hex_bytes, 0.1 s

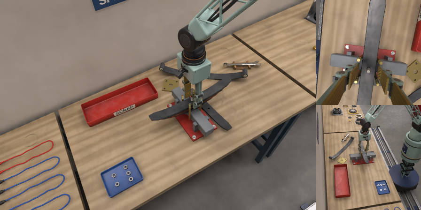R 83 808 648, 0 100 0, -47 1 88, 60. Base. Camera 960, -7 79 61, 100 9 0

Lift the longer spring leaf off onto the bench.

7F98068068117F17FEE22800800800
